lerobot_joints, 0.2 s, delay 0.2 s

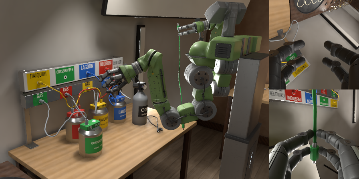R joints 49 15 96 77 138 -133 -30, 389 -181 681, 76 60 -26, -61 79 4, 2, tips 18 -7 148, 18 12 148, -18 14 146, -18 -14 146. L joints 39 -15 73 109 121 137 -8, 400 495 453, 59 64 -49, -23 72 66, 34, tips 18 25 146, 18 -25 147, -18 -25 146, -18 25 147. Torso joints 701. Base. Camera -367 1302 767, 57 -77 -28, -80 -60 4
{"right_j1.pos": 48.8, "right_j2.pos": 15.0, "right_j3.pos": 96.3, "right_j4.pos": 77.3, "right_j5.pos": 138.2, "right_j6.pos": -132.9, "right_j7.pos": -30.0, "right_grip.pos": 2, "right_thumb_x.pos": 18.4, "right_thumb_y.pos": -6.9, "right_thumb_z.pos": 147.8, "right_index_x.pos": 18.4, "right_index_y.pos": 11.5, "right_index_z.pos": 148.2, "right_middle_x.pos": -18.4, "right_middle_y.pos": 14.1, "right_middle_z.pos": 146.2, "right_ring_x.pos": -18.4, "right_ring_y.pos": -13.6, "right_ring_z.pos": 145.9, "left_j1.pos": 38.9, "left_j2.pos": -15.2, "left_j3.pos": 73.5, "left_j4.pos": 109.4, "left_j5.pos": 120.9, "left_j6.pos": 136.6, "left_j7.pos": -8.3, "left_grip.pos": 27, "left_thumb_x.pos": 18.5, "left_thumb_y.pos": 25.1, "left_thumb_z.pos": 146.4, "left_index_x.pos": 18.4, "left_index_y.pos": -25.1, "left_index_z.pos": 146.6, "left_middle_x.pos": -18.4, "left_middle_y.pos": -25.0, "left_middle_z.pos": 146.4, "left_ring_x.pos": -18.4, "left_ring_y.pos": 24.9, "left_ring_z.pos": 146.7, "t1.pos": 700.7, "forward.pos": 0.0, "left.pos": 0.0, "turn_left.pos": 0.0}

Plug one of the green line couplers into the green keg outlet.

{"right_j1.pos": 48.8, "right_j2.pos": 15.0, "right_j3.pos": 96.3, "right_j4.pos": 77.2, "right_j5.pos": 138.2, "right_j6.pos": -132.9, "right_j7.pos": -30.0, "right_grip.pos": 0, "right_thumb_x.pos": 18.5, "right_thumb_y.pos": 13.0, "right_thumb_z.pos": 137.5, "right_index_x.pos": 18.4, "right_index_y.pos": -15.9, "right_index_z.pos": 134.2, "right_middle_x.pos": -18.4, "right_middle_y.pos": -8.9, "right_middle_z.pos": 135.7, "right_ring_x.pos": -18.4, "right_ring_y.pos": 9.0, "right_ring_z.pos": 135.6, "left_j1.pos": 38.9, "left_j2.pos": -15.2, "left_j3.pos": 73.5, "left_j4.pos": 109.3, "left_j5.pos": 120.9, "left_j6.pos": 136.6, "left_j7.pos": -8.3, "left_grip.pos": 27, "left_thumb_x.pos": 18.5, "left_thumb_y.pos": 24.4, "left_thumb_z.pos": 146.4, "left_index_x.pos": 18.4, "left_index_y.pos": -25.2, "left_index_z.pos": 146.5, "left_middle_x.pos": -18.4, "left_middle_y.pos": -25.1, "left_middle_z.pos": 146.3, "left_ring_x.pos": -18.4, "left_ring_y.pos": 25.1, "left_ring_z.pos": 146.4, "t1.pos": 700.7, "forward.pos": 0.0, "left.pos": 0.2, "turn_left.pos": 0.0}
